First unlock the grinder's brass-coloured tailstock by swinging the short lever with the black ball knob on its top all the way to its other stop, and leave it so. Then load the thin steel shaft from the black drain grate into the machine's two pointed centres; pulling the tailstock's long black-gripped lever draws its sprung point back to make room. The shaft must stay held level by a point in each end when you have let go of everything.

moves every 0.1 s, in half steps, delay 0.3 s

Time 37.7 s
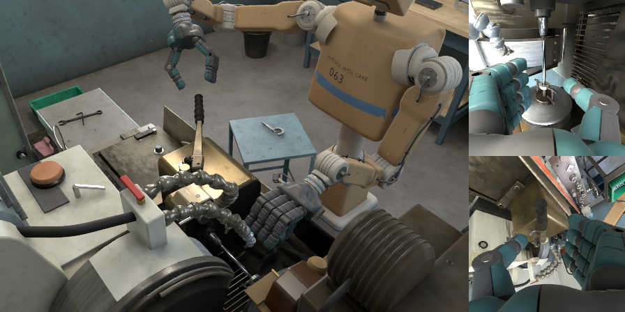C541 R475696566524575438596473504074t500449680i543549684m514549684r486549684l457549684e501691665 L529741443431542441532591528066t500546680i543455684m514455684r486455684l457455684e633756524

hold
hold
hold
hold
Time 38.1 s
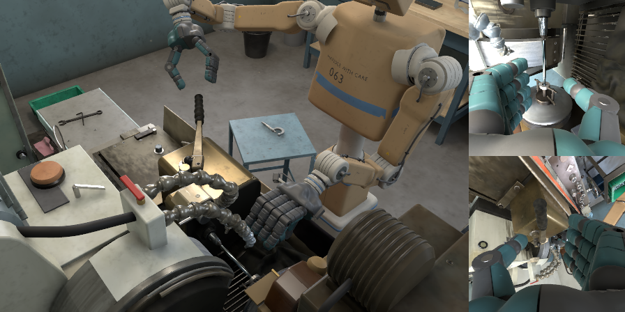C541 R475696566523575438596473504074t500449680i543549684m514549684r486549684l457549684e501691665 L529741443431542441532591528065t500546680i543456684m514456684r486456684l457456684e633756524

done
